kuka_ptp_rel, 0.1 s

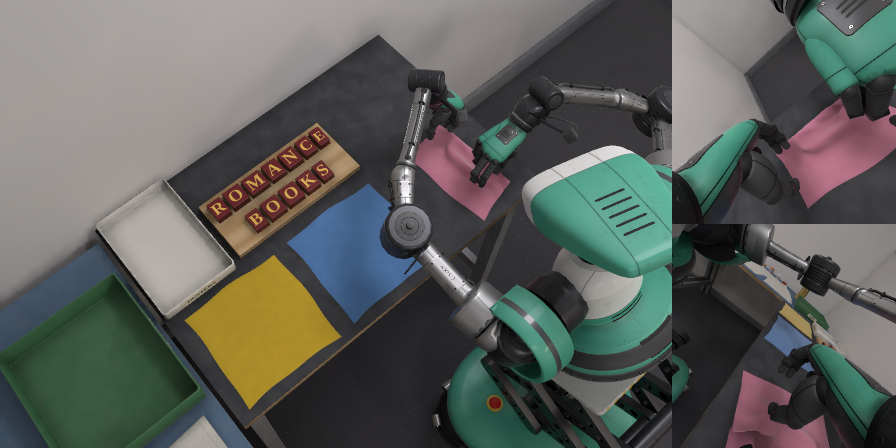R joints 82 56 -46 126 110 -68 -26, 427 -51 84, 0 25 -97, 2 97 25, 46, tips 15 16 124, 24 77 125, 6 77 125, -10 41 66, -21 39 60. L joints 123 11 -88 65 113 -81 -36, 588 -52 85, -1 26 -97, 2 97 26, 45, tips 15 -17 124, 23 -77 126, 6 -77 125, -10 -40 66, -22 -39 59. Torso joints 89. Base. Camera -7 699 1520, 36 -25 -90, -64 -77 -4

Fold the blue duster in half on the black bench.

R: PTP_REL {A1 0.03, A2 -0.08, A3 -0.05, A4 -0.07, A5 -0.05, A6 -0.02, A7 0.01}
R: GRIP(45.4)
L: PTP_REL {A1 -0.03, A2 0.00, A3 0.00, A4 -0.07, A5 0.01, A6 -0.01, A7 -0.07}
L: GRIP(45.6)
SET_base({forward 0.5, left 27.5, turn_left -0.11})
